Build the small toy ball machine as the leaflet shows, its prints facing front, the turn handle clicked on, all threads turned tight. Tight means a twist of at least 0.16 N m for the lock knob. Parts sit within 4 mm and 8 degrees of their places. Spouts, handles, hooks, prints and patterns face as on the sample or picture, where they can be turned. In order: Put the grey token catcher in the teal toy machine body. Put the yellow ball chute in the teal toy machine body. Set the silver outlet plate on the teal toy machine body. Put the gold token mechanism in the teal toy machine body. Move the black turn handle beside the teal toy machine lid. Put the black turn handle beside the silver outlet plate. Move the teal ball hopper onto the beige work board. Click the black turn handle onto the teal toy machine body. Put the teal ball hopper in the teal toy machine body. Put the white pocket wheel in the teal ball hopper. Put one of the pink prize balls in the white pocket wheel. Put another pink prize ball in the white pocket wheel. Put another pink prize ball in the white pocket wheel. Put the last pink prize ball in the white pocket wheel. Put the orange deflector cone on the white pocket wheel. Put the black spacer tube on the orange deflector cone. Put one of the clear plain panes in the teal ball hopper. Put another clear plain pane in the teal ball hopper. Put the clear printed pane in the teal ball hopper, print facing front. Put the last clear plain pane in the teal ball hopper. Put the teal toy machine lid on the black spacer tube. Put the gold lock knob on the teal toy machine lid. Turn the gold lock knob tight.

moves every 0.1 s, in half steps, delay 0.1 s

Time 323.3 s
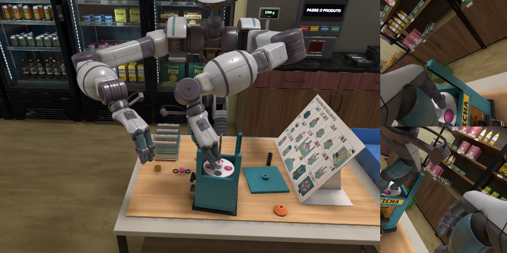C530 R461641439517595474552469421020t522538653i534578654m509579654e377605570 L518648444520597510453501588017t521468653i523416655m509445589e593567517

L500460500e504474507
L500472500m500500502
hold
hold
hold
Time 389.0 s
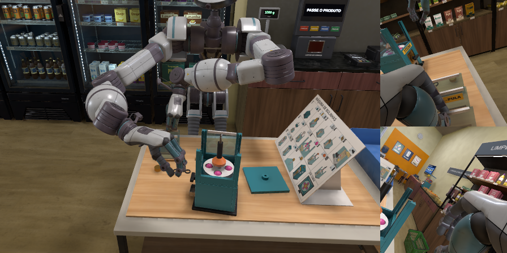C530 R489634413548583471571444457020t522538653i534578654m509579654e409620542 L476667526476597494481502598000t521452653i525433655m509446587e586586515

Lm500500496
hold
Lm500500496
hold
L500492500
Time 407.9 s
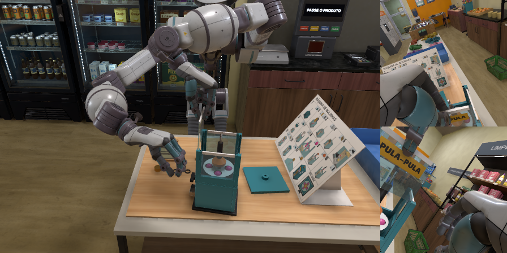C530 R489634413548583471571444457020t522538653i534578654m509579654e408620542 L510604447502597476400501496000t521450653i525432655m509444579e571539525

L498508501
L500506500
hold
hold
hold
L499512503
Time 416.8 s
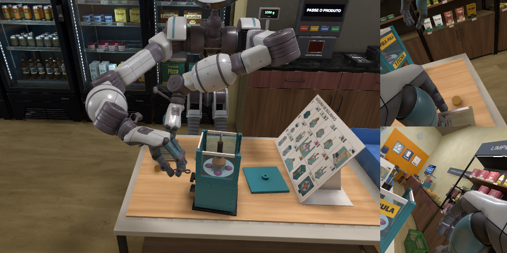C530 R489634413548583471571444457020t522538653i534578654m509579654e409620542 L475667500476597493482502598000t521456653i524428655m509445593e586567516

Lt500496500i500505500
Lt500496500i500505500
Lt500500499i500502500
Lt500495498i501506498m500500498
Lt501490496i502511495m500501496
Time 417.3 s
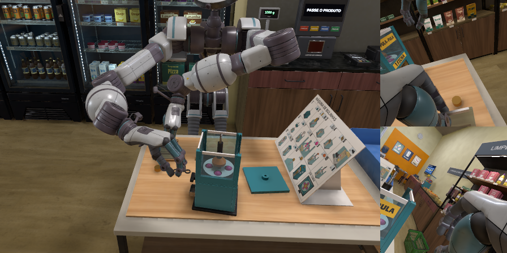C530 R489634413548583471571444457020t522538653i534578654m509579654e409620542 L475666500476597493482502598000t521454653i524432656m509445593e586567516

Lt501485495i502513494
Li502512495m500500496
Lt502487496m500500496
Lm500500496
Lm500500496
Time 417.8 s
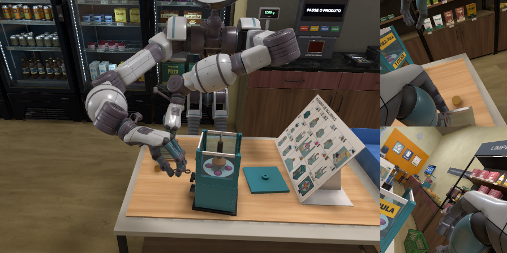C530 R489634413548583471571444457020t522538653i534578654m509579654e409620542 L475667500476597493482502598000t521452652i525433654m509446586e586567516

hold
Lm500500496
hold
Lm500500496
L500490500
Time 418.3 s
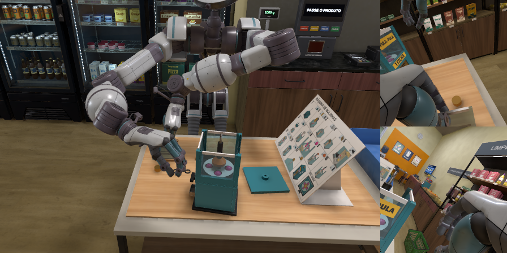C530 R489634413548583471571444457020t522538653i534578654m509579654e409620542 L475667500476597493482502598000t521452652i525433654m509446581e586567516

L500476500500502500500
L500454500500510500500m500498499e519466507
L502432499500520500500e538452512
L503410498500530500500e555440518
L507396496500536500500e565430526
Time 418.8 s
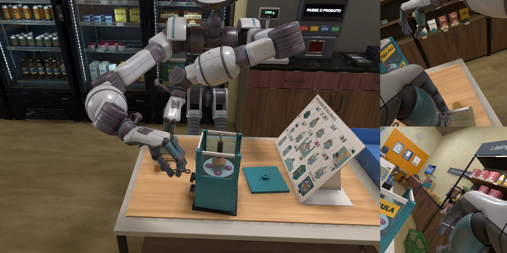C530 R489634413548583471571444457020t522538653i534578654m509579654e409620542 L475656500475597496491502600000t521451652i525433654m509444579e590561518

L509386492501540502500e571430532
L515392491503540501500e581444533
L520384483501540502500e584444538
L530390477500540500500e585452540
L541396471500540500500e587468539
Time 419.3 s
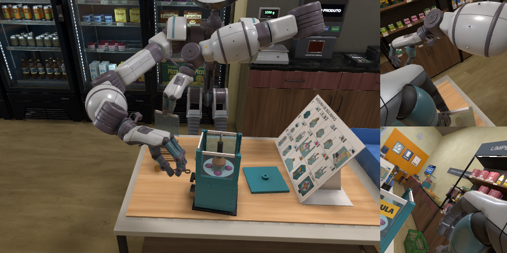C530 R489634413548583471571444457020t522538653i534578654m509579654e409620542 L479625497476597505529502596000t521451652i525433654m509444579e612543528

L553402463501540502500e588484538
L565414456501540502500e586500534
L576428447501540502500e585520528
L581444441501542502500
L588460437503542501500
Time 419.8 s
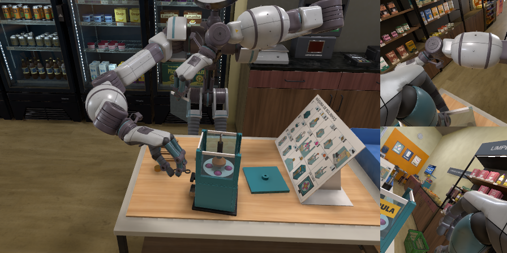C530 R489634413548583471571444457020t522538653i534578654m509579654e409620542 L496604486479597513561503579000t521451652i525433654m509444579e633544535

L592474435503540501500
L593482434503540501500e545570501
L592486432502540499500e528562497
L591486431500540500500e513558490
L587488428500540500500e498552485
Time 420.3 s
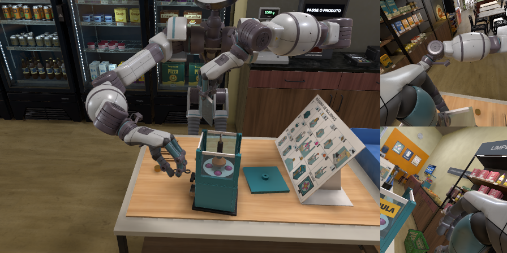C530 R489634413547583471571444457020t522538653i534578654m509579654e408620542 L518599472484597520583502555000t521451652i525433654m509444579e643558536

L585490425502540499500e479540477
L577490418502540499500e458530469
L567494410501540497500e433524459
L552498408501538497500e411516454
L534510414501534497500e395508451
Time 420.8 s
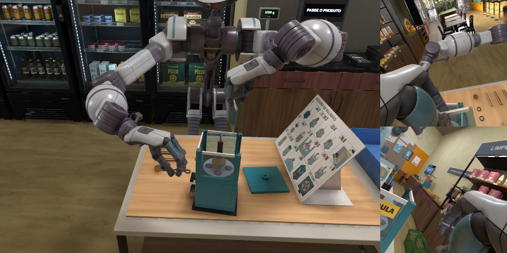C530 R489634413547583471571444457020t522538653i534578654m509579654e409620542 L540596449492597524598503520000t521451652i525433654m509444579e632569527

L519518435501528497500
L508526463500520496500
L504524484500512496500
hold
L502502499
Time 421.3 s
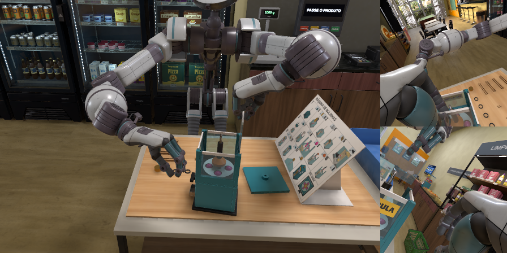C530 R489634413548583471571444457020t522538653i534578654m509579654e408620542 L543601439496597525600503504000t521451652i525433654m509444579e618571521

hold
hold
hold
hold
L497500499
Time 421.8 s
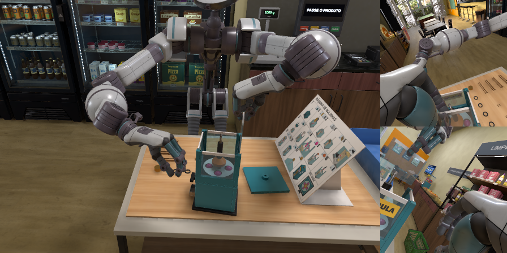C530 R489634413548583471571444457020t522538653i534578654m509579654e408620542 L543601439497597525600502504000t521451652i525433654m509444579e617571521

hold
hold
hold
L501502502
L502506503500498500500
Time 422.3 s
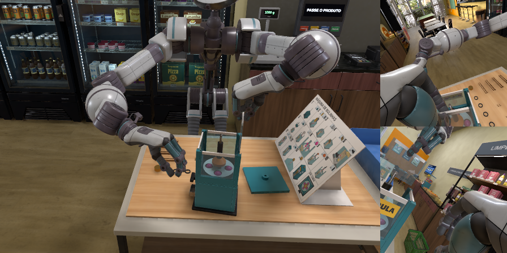C530 R489634413548583471571444457020t522538653i534578654m509579654e408620542 L542601439497597525600502504000t521451652i525433654m509444579e616571521

L504508502
L503508501
hold
hold
hold
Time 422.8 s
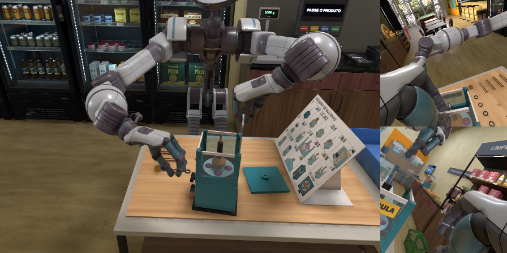C530 R489634413548583471571444457020t522538653i534578654m509579654e408620542 L543603440497597525600502505000t521451652i525433654m509444579e618572521

hold
hold
hold
L503498501
hold
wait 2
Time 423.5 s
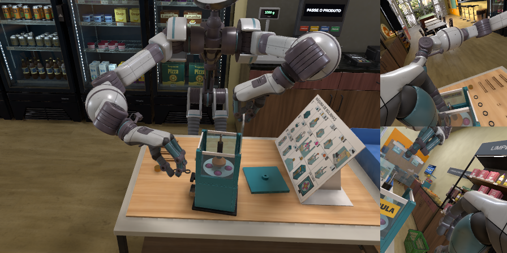C530 R489634413548583471571444457020t522538653i534578654m509579654e408620542 L543603440497597525600502505000t521451652i525433654m509444579e618572521

L500500500
L499502498
hold
hold
hold
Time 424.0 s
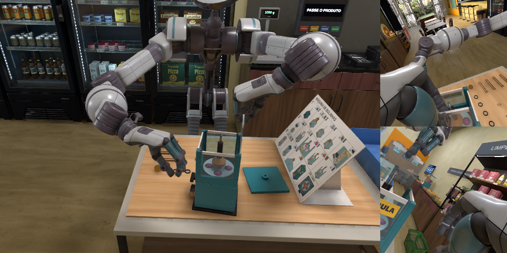C530 R489634413548583471571444457020t522538653i534578654m509579654e408620542 L543603439497597525600502505000t521451652i525433654m509444579e618572521

L501500502
L499502503498498501500
L499506503
L500508500
L500508500
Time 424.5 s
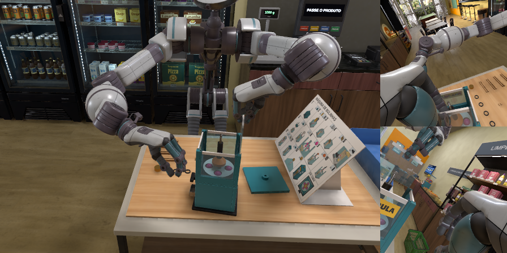C530 R489634413548583471571444457020t522538653i534578654m509579654e408620542 L543604440496597524600502506000t521451652i525433654m509444579e620573522

L499508498
hold
hold
hold
L501512502
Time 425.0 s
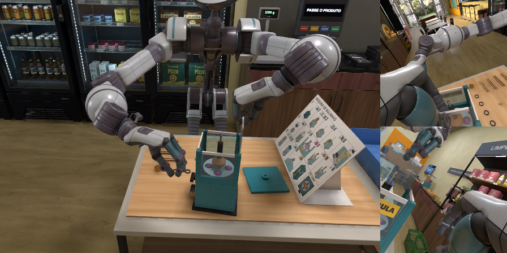C530 R489634413548583471571444457020t522538653i534578654m509579654e408620542 L543605439496597524600502506000t521451652i525433654m509444579e620574521

L501528502e508508502
L500546500e508516502
L499554498e507522500
L500562500
L503564501
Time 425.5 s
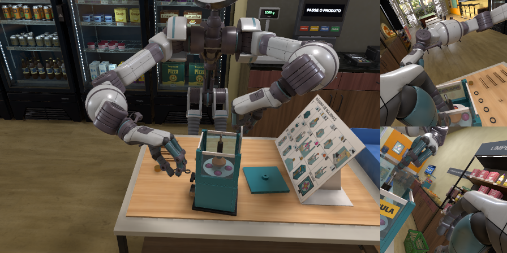C530 R489634413548583471571444457020t522538653i534578654m509579654e409620542 L543615440496597524600502506000t521451652i525433654m509444579e621577522

L502554499
L500546500
L500534500
L500520500
hold
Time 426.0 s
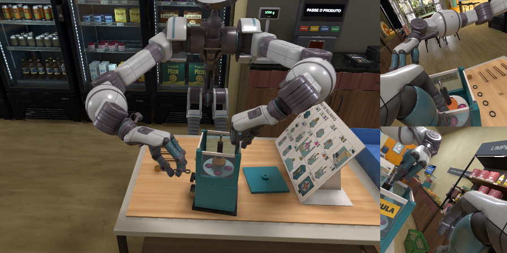C530 R489634413548583471571444457020t522538653i534578654m509579654e408620542 L543628439496597525600502506000t521451652i525433654m509444579e623585522

hold
L500500500
hold
Lt502491497i501509497
Lt501497499i501503499
Lt500501500i500499500
hold
Lt500501500
Lt500501500i500499500
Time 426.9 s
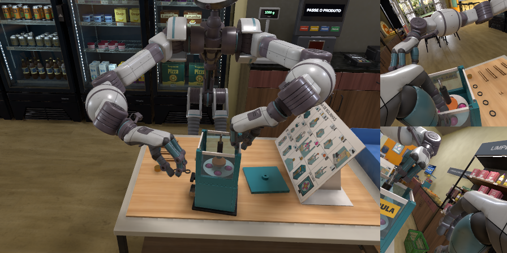C530 R489634413548583471571444457020t522538653i534578654m509579654e408620542 L543628440496597524600502506000t521453653i525431655m509444579e623585522

Lt500503500i499497500
Lt500504500i499496500
Li499496500m500500501
Lm500502505
Lt501502500i500498500m500504507
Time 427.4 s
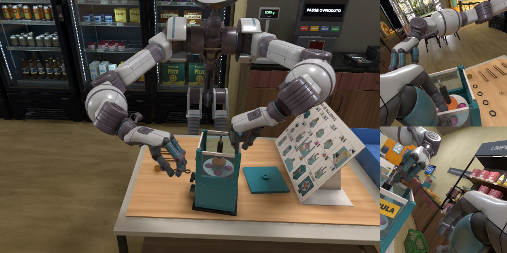C530 R489634413548583471571444457020t522538653i534578654m509579654e408620542 L543628439496597524600502506001t521457653i524427655m509444580e623585522

Lm500500506
L500498500i500499500m500500504
L500490500m500500503e501486502
L500478500m500500503
L500462500m500500503
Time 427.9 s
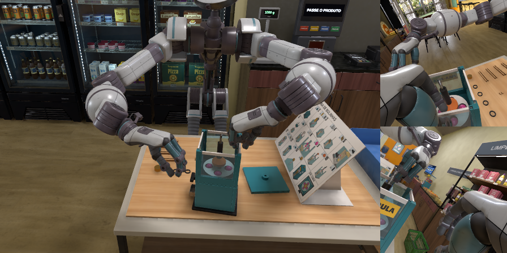C530 R489634413548583471571444457020t522538653i534578654m509579654e408620542 L543626439496597524600502506002t522458653i524425655m509446588e623583522

L498452501m500500503
L500446500m500500503
L500450500m500500503
L500470500
L500488500
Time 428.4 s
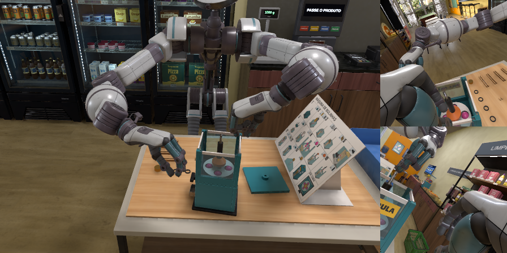C530 R489634413548583471571444457020t522538653i534578654m509579654e408620542 L543614440496597524600502506002t522458653i524425655m509446593e621579522

hold
hold
R505478501501500502500t500498500i500503500m500502500 L517498490498496504500
R515454505502500503500t500494500i500506500m500505500 L535496476493492511500e526504508
R541438513504498507500t500491500i500509501m500509501 L556494466490488518500e543510516
